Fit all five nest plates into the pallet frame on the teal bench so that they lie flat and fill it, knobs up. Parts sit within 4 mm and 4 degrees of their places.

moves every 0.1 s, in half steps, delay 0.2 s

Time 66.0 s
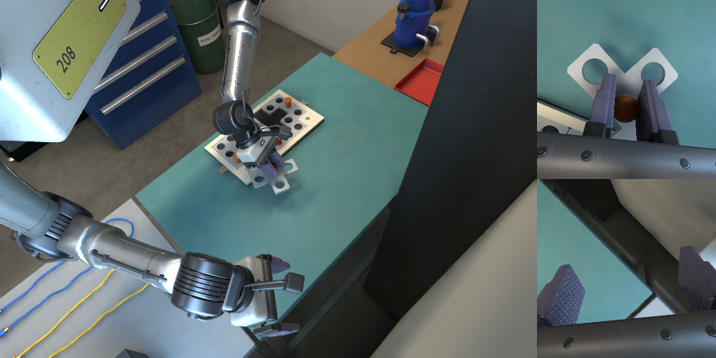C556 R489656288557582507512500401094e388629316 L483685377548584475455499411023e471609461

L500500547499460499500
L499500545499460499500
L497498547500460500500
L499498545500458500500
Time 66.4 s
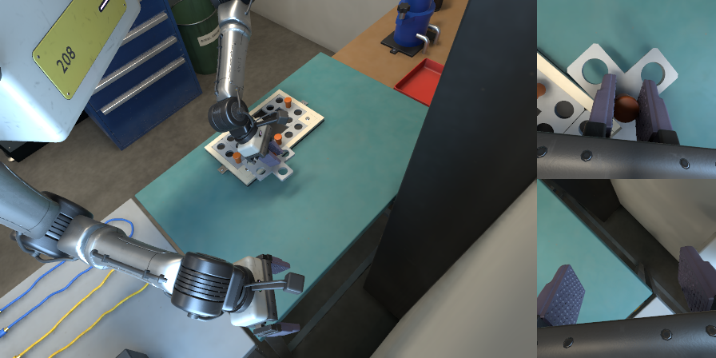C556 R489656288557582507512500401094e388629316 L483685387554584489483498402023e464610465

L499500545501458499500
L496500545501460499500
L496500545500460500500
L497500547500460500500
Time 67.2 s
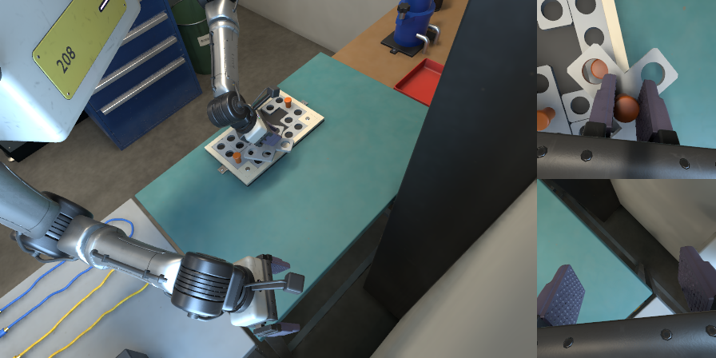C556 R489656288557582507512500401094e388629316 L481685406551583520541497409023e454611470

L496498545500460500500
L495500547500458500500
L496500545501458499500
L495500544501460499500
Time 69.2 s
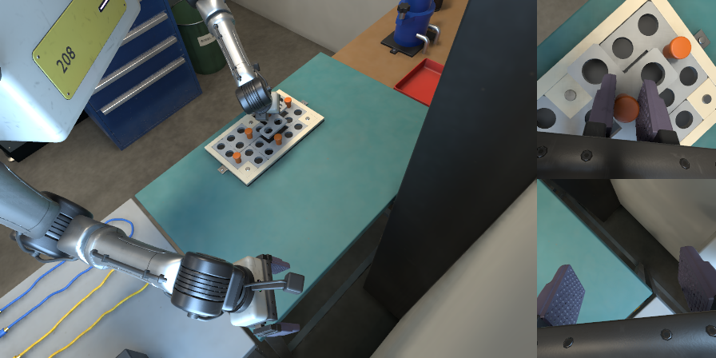C556 R489656288557582507512500401094e388629316 L477691438510582556599497487023e442610475

L500508500
L500504500
hold
hold
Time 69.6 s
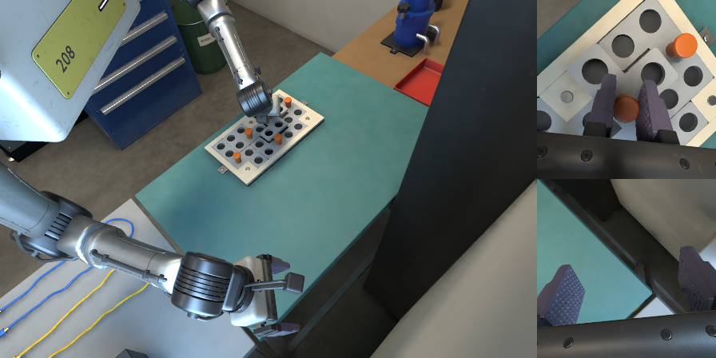C556 R489656288557582507512500401094e388628316 L477694438510582556599497487023e443611474

hold
L500500500
L499502501
L497504500
L499504499
L501504499
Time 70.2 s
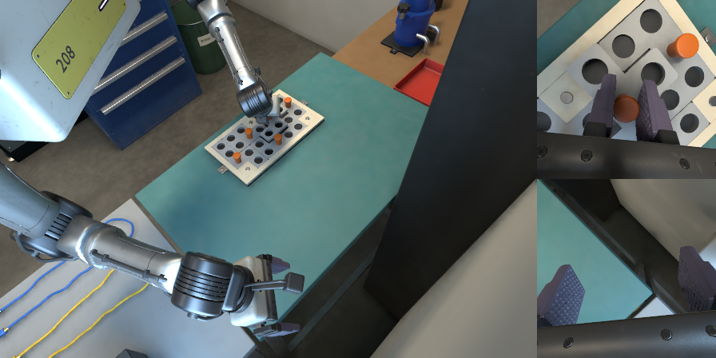C556 R489656288557582507512500401094e388628316 L477694438510582556599497487023e443611474

L503504500
L500504500
hold
L499504499
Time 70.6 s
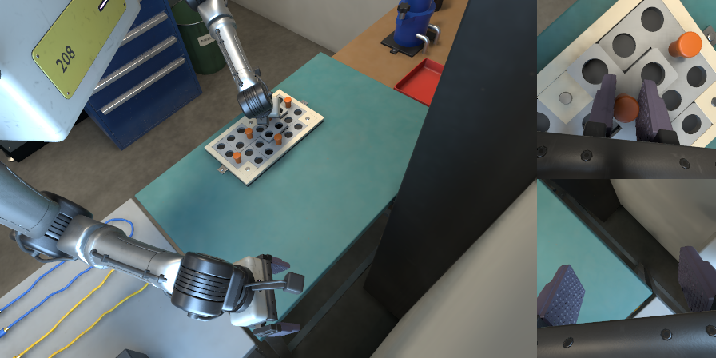C556 R489656288557582507512500401094e388628316 L477695438510582556599497487023e443611473

L500504500
L499504499
L499504499
L499504499
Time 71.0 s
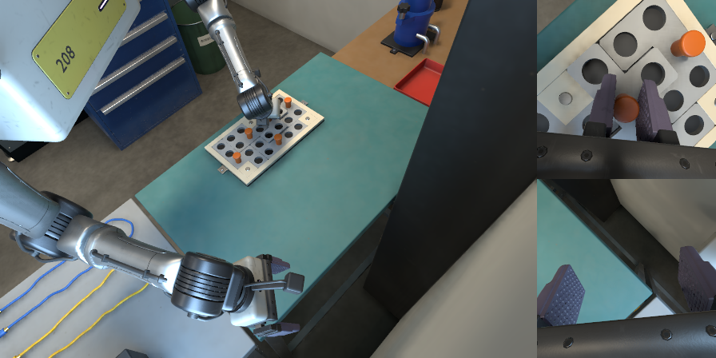C556 R489656288557582507512500401094e388628316 L477696438510582556599497487023e443612473

L500504500
L500504500497498503500
L501504501496498504500
L501504501494500506500
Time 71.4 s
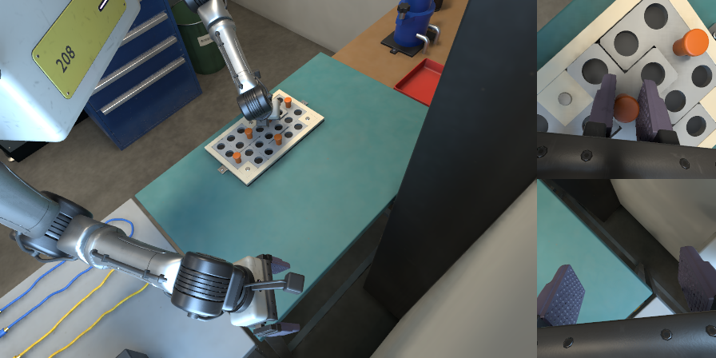C556 R489656288557582507512500401094e388628316 L476697438510582556599497487023e442612472

L501504501496500504500
L501502501497500503500
hold
L500500500
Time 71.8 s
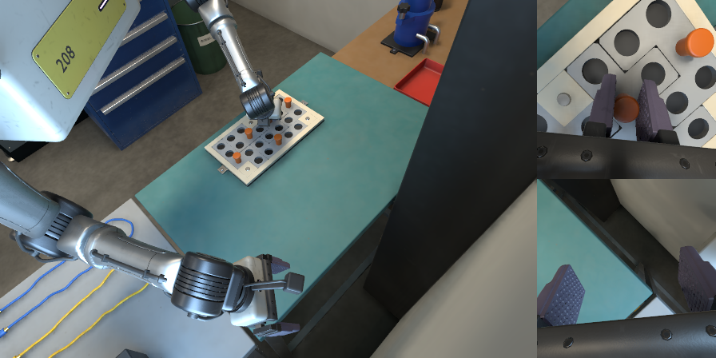C556 R489656288557582507512500401094e388628316 L477698438507585553599500488023e443611473

hold
L500500500500500500517
hold
hold
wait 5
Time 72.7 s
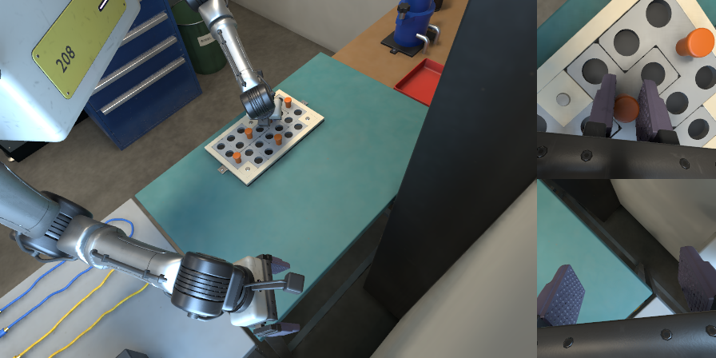C556 R489656288557582507512500401094e388628316 L477698438506585553599500488024e443611473

hold
hold
L500496500
L500478500
L499454499
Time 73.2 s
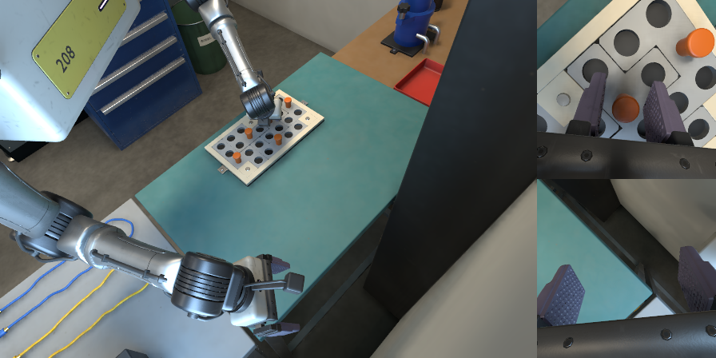C556 R489656288557582507512500401094e388628316 L477698438506585553599500488040e443611473

L490432495500504500500
L478416491500510500500
L459412483500518500500
L445416477500524500500
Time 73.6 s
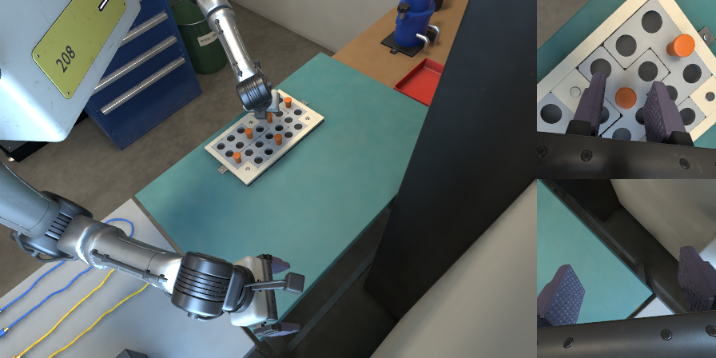C556 R489656288557582507512500401094e388628316 L475688438507585552599500486040e443608477

L437432474500526500500
L441448476500524500500
L454466480501520501500
L471482486501514501500
